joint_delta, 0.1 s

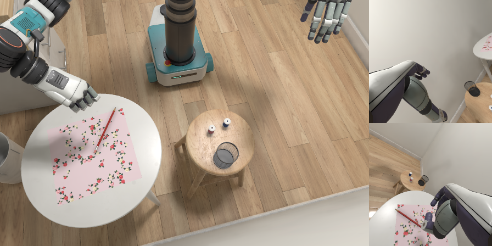R joints 56 56 -10 82 89 -98 -51, 569 -410 794, 0 1 -100, 49 87 1, 5, tips 18 31 104, 18 65 105, 7 37 86, -9 31 78, -19 32 70. L joints 63 49 -15 127 61 -88 25, 561 200 935, 31 -13 -94, -87 36 -34, 93, tips 15 10 122, 21 -103 119, 4 -105 123, -13 -106 119, -28 -101 98. Torso joints 181. Camera 938 -233 1387, -38 12 -92, 23 97 3

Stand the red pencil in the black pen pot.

R502508515521509495511499t500500500i500500500m500500500r500500500l500500501 L520506507514510490511500 T475
